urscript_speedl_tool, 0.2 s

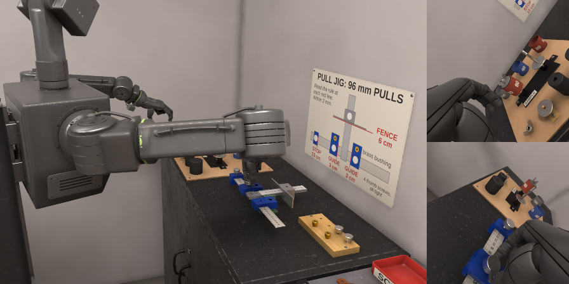R 118 480 1029, 1 100 0, -31 0 95, 4, tips 6 29 104, 13 54 105, 6 37 59, -8 34 53, -18 34 47. L -195 401 1390, 19 94 28, -94 26 -23, 53, tips 12 -6 104, 20 -72 105, 5 -72 106, -8 -34 56, -18 -33 50. Base. Camera 561, 1 33 95, 100 -2 0

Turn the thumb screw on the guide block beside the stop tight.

speedl(in_tool([-0.002, -0.001, 0.001, 0.00, 0.00, 0.00]), a=5) # right
rq_move(254) # right
set_thumb([-0.010, -0.041, 0.008]) # right
set_index([-0.008, 0.039, 0.009]) # right
set_middle([0.000, 0.000, 0.000]) # right
set_ring([0.000, 0.000, 0.000]) # right
set_little([0.000, 0.000, 0.000]) # right
speedl(in_tool([0.000, 0.000, 0.000, 0.00, 0.00, 0.00]), a=5) # left
rq_move(86) # left
set_thumb([0.000, 0.000, 0.000]) # left
set_index([0.000, 0.000, 0.000]) # left
set_middle([0.000, 0.000, 0.000]) # left
set_ring([0.000, 0.000, 0.000]) # left
set_little([0.000, 0.000, 0.000]) # left
set_base([0.000, 0.000, 0.00])
